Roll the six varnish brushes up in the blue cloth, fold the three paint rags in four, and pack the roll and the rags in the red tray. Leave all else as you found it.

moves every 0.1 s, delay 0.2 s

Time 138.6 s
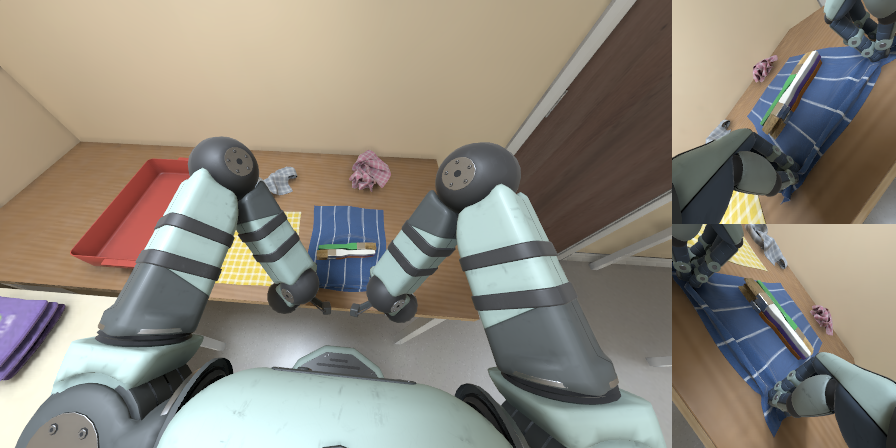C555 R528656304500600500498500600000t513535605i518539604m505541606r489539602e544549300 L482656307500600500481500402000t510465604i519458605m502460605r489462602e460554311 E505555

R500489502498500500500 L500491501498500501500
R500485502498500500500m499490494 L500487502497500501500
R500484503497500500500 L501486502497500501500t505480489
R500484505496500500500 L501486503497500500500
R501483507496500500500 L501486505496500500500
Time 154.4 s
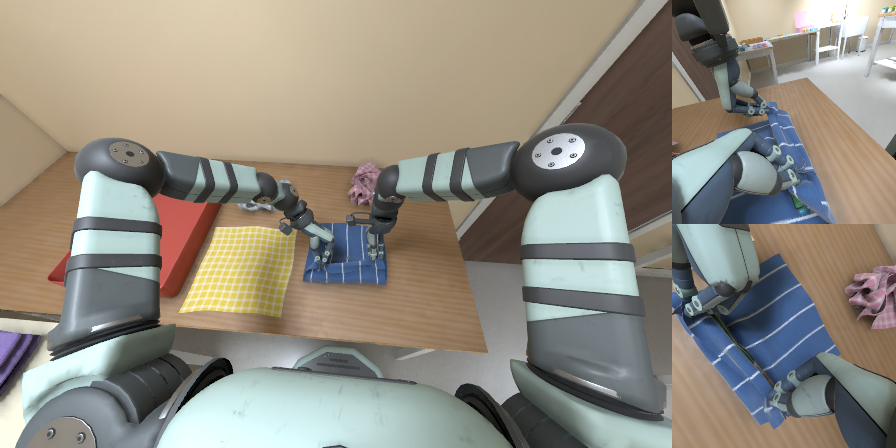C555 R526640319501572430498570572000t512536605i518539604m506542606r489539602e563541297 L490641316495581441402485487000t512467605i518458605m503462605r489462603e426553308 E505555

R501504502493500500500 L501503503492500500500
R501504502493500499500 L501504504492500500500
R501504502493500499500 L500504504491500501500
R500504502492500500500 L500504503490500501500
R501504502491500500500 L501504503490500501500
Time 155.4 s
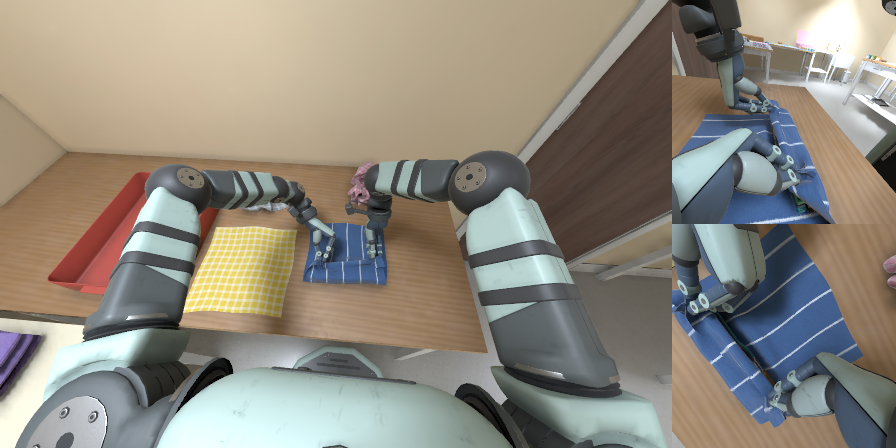C555 R527644322502549413499587549000t512536605i518539604m506542606r489539602e550554301 L491645320493556417403479494000t512467605i518458605m503462605r489462603e436568312 E505555

R501504501493500500500t505525486 L500505502491500501500
R501503501493500500500 L500505502492499501500
R501503501494500500500t502506498i500498499m498497498r500501500 L500504501492500500500
R501503500495500500500i500499499r500504500 L500503501493500500500
R501502499496500500500t502505499m498497498 L500502500496500501500
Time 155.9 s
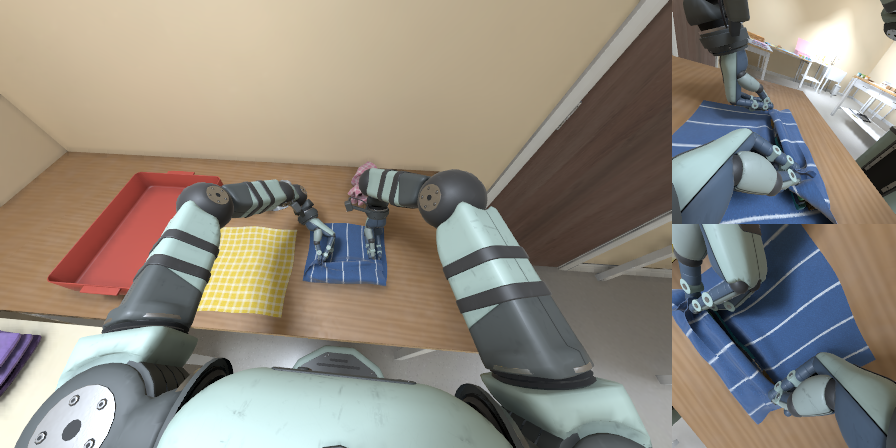C555 R527646323502536407499593536000t511539603i518538604m506542606r489539602e542563302 L491648322492541409403476497000t512467605i518458605m503462605r489462603e441579312 E505555

Rt504515493i498491496m500494496
Rt503510496i498494498m500496497 L500499498500500500500
Rt502503499i500498500m500498499
Rt501498500i501500500m500499500
Rt501498500i501500500m500499500
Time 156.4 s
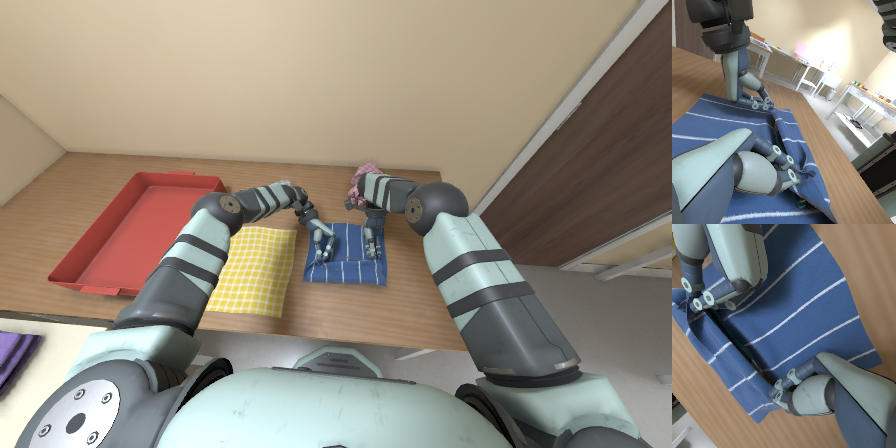C555 R527647324502531405499595531000t510540603i517541605m503543606r489542602e539568302 L491649323492534406403475499000t512467605i518458605m503462605r489462603e444584312 E505555

Rt501498500i501501501
hold
Rt501501499
R500499498t501503499i500499500m500499499
Rt501502499 Lt505464480i496521489m502509495
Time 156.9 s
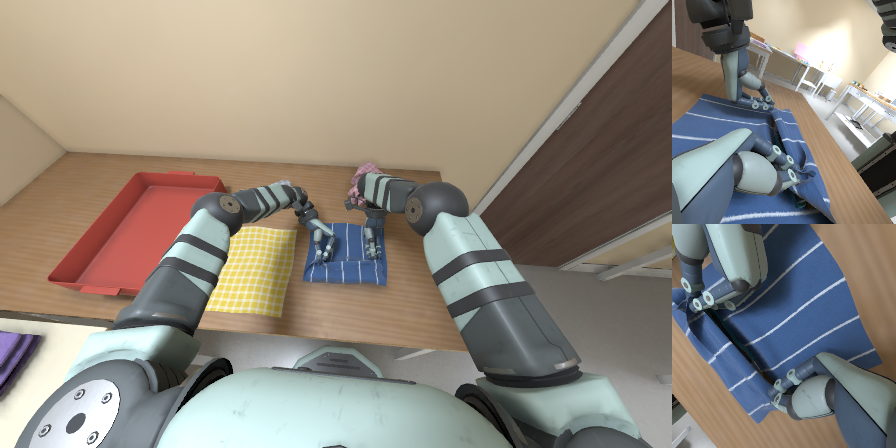C555 R527647324502531405499595531000t511537604i519542605m503543606r489542602e539568302 L491649323492534406403476499000t512467605i518458605m503462605r489462603e444584312 E505555

Rt500494501i500505501m499506500r500506501 Lt503477489i498511495m501500498r499493501
Rt500482502i500517502m499513501r500513500 Lt501500498i499492500m500485501r499483501
Rt500475501i501521501m499520501r500521500 Lt500516499i500481500m500479501r500478500
Rt501480500i500520500m501518499 Lt501521500i500480500m501482500r501485499
Ri499513498r500511499 Li500484499m501486499r501492499
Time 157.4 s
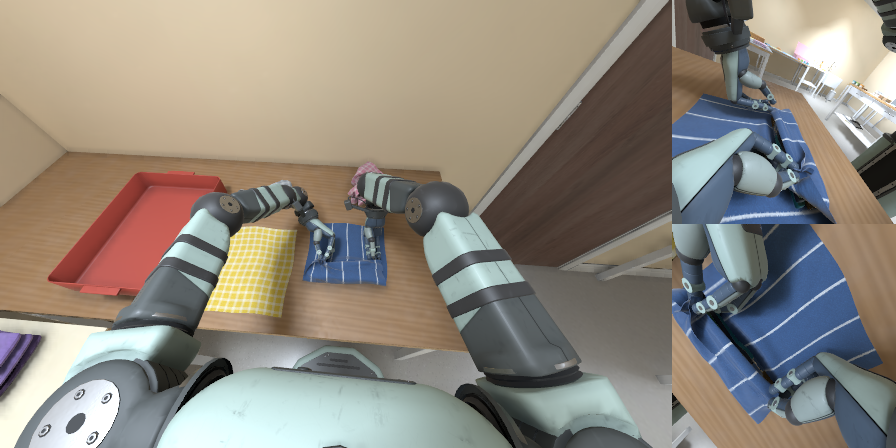C555 R527647324502531405499595531010t511528605i519550607m502551606r489551603e539568302 L491649323492534406403476499000t512466604i518454606m503453605r488451603e444584312 E505555

Rt501496500i499506498m501505499 Lt500508500i500494499m500494499r500495499
Ri499502499 Lt500501500i500499500m500497500
Rt501500500i499500499
Lr500499500
hold
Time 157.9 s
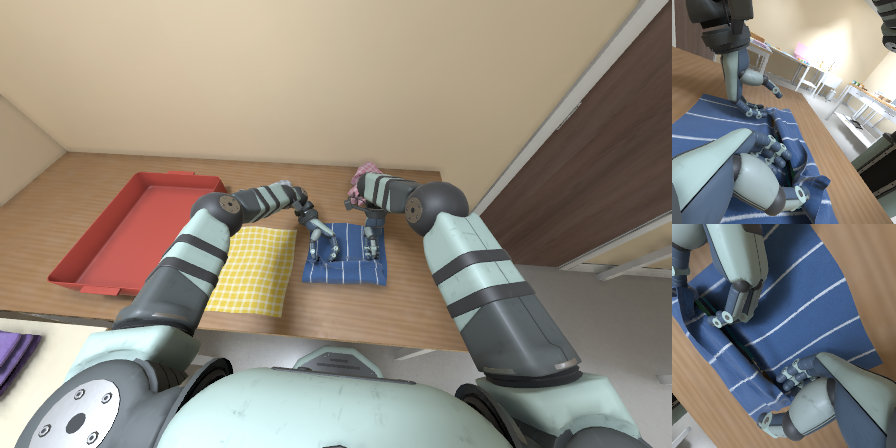C555 R527647324502531405499595531041t512512604i518566606m503566605r489566602e539568302 L491649323492534406403476499036t513485604i518437605m503437605r489437602e444584312 E505555

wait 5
Le498506499
hold
hold
R501498499502500500500 L500499501e502510498
R501496500503500500500 L501499503e504512498
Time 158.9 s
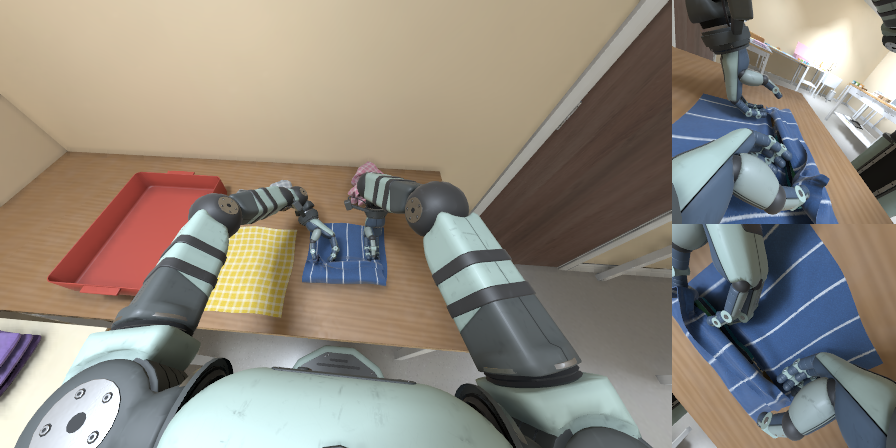C555 R527647324502531405499595531041t513513604i518565605m503566605r489566602e539568302 L491649323492534406403476499035t513484604i518437606m504437605r489437602e443585311 E505555

R501495500504500500500 L501499504e507510498
R501495500504500500500 L501497504
R501495500504500501500 L500497504
R500496500504500500500 L501498504
R501496501504500500500 L501498504
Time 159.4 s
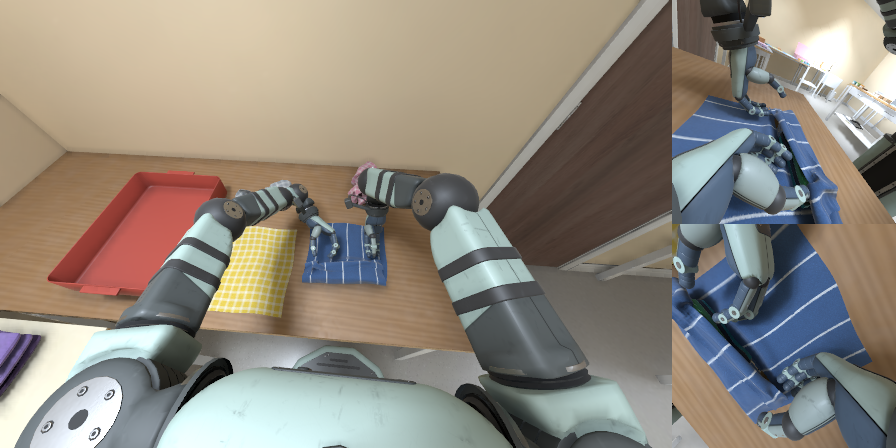C555 R527645325502537407499593537041t513513604i518565605m503566605r489566602e541564302 L491648325492534406403476499035t513484604i518437606m504437605r489437602e444587311 E505555

R501495500504500500500 L501498504
R500496499503500500500 L500498502
R500498499
hold
hold
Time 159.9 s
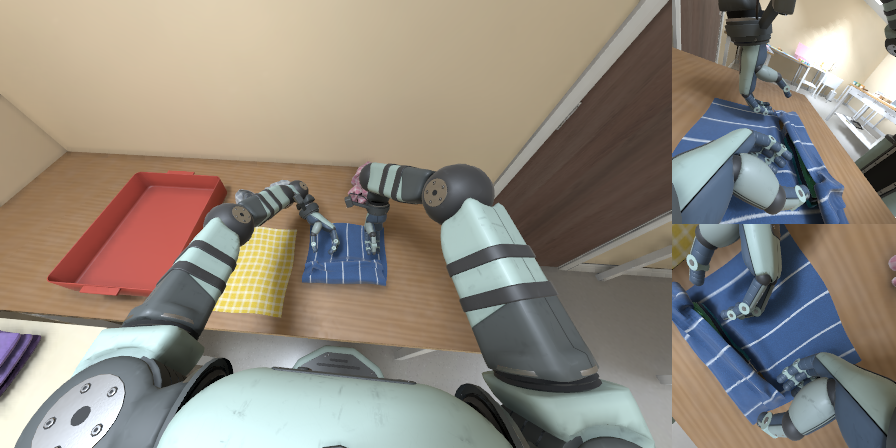C555 R527644326502542409499591542041t513513604i518565605m503566605r489566602e544559302 L491648328492534406403476499035t513484604i518437606m504437605r489437602e447590310 E505555

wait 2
R501500498
hold
R501500498
hold
L501499497
R501499498
R501499497501500500500 L500497498501499501500
R501497496504500500500 L499494497505498503500
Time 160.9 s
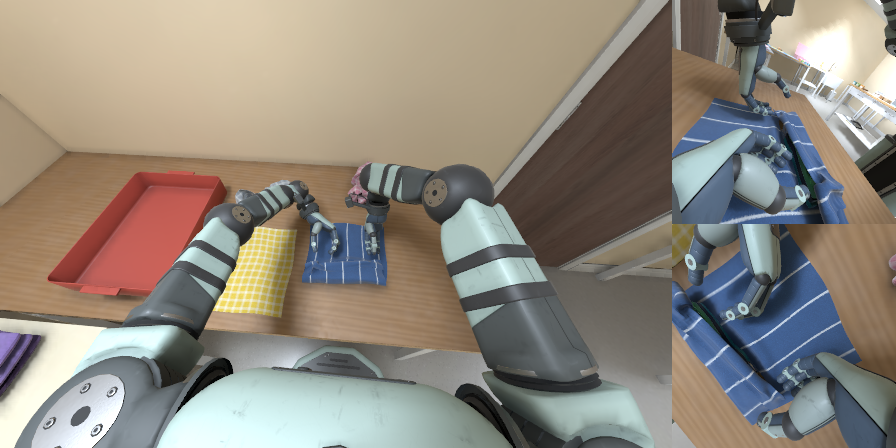C555 R527644325502542409499591542041t513513604i518565605m503566605r489566602e544559302 L491648328492534406403476499035t513484604i518437606m504437605r489437602e447590310 E505555

R501495495507500501500 L498492496509496504500
R500494495508500501500 L498490495511495505500
R500494495509500500500e516488498 L499490495512495506500
R500494495510500500500e518490498 L499490496513495506500
R500494495510500500500e518489497 L498491496513495506500
